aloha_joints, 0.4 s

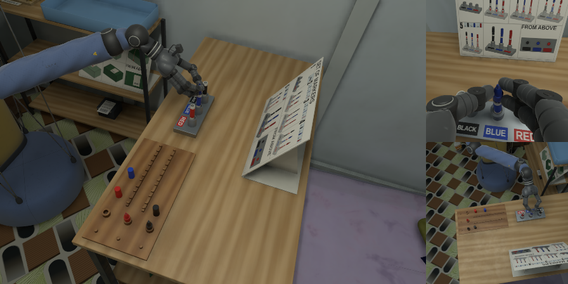R joints 24 0 -47 87 35 -58 103, 907 138 150, 80 7 -60, 4 -100 -6, 7, tips 0 -15 176, 15 11 177, -15 17 178. Torso joints 877. Base. Camera 1149 -723 886, -12 64 -76, 96 28 8
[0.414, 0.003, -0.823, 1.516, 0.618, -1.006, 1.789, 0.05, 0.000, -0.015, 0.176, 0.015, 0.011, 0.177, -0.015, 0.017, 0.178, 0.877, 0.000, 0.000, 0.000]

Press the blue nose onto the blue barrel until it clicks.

[0.408, 0.004, -0.824, 1.494, 0.601, -0.981, 1.811, 0.00, 0.000, -0.009, 0.173, 0.015, 0.007, 0.176, -0.015, 0.010, 0.176, 0.877, 0.000, 0.000, 0.000]
